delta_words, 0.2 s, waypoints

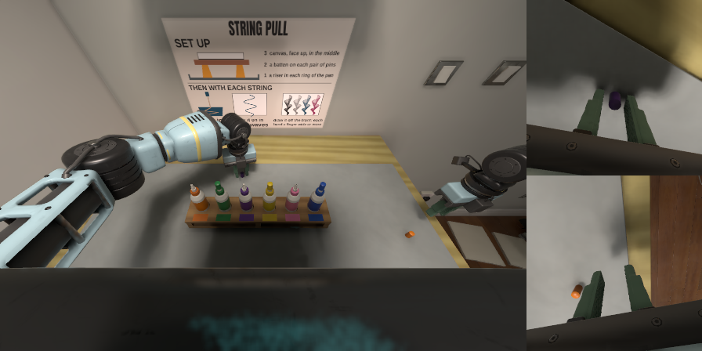R 522 473 252, -1 100 0, 100 1 10, 28. L -83 519 441, -1 100 1, 97 0 25, 28. Base. Head 0 50. Camera 1407, 0 77 64, 100 0 0

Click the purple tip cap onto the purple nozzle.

R right 0 L down 1 close 26 B500500500
